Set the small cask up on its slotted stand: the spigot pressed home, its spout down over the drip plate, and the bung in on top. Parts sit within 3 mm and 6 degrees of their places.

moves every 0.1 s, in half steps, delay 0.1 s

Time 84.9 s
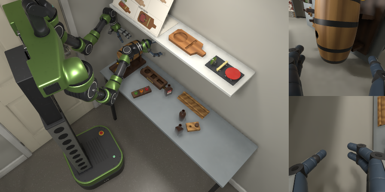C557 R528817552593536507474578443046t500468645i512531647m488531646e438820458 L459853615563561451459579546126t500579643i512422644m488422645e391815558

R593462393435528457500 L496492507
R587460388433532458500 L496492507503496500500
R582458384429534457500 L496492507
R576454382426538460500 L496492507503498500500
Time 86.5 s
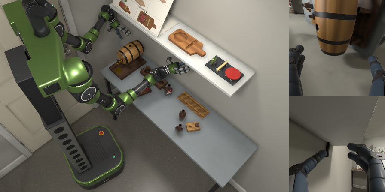C557 R565795497572441464446486417046t500468645i512531647m488531646e451822444 L458850620565562456458578547126t500579643i512422644m488422645e390814560

hold
hold
L499496494
hold
hold
L500498497
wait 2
R513494469472514493500 L497496500
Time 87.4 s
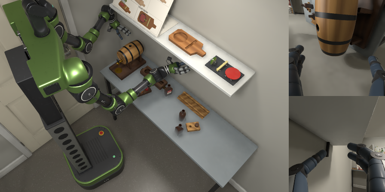C557 R565795497572441464447486417046t500468645i512531647m488531646e451822444 L458850620565562456458578547126t500579643i512422644m488422645e390814560

R526488443445530486500 L497494503501498498500
R536490424423540481500 L498492506
R536494424417544481500 L498492506503498500500
R537504430416544483500 L498492506503498500500
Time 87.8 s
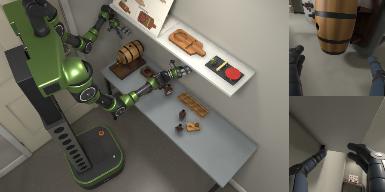C557 R568793491563427472434470431046t500468645i512531647m488531646e453822441 L458850621566561456458578547126t500579643i512422644m488422645e390814560

R535510438416542486500 L496494505503498500500
R536520444415540490500 L496494507503498500500
R536528447414540492500 L496494507503498500500
R538538451413540493500 L496492507
